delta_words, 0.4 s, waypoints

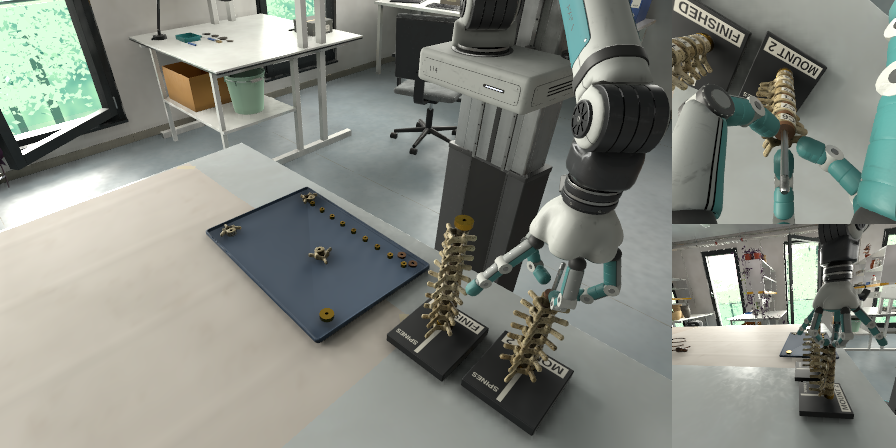R 293 435 433, 0 100 0, 33 0 -94, 23, tips 0 -20 132, 107 -34 134, 11 15 132, -11 15 132, -107 -35 134. Base. Camera 626, -1 59 81, 100 2 0

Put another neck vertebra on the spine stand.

R up 10 away 1 open 7t500497500i506498495m502503500r498504501l495498495 B500500500
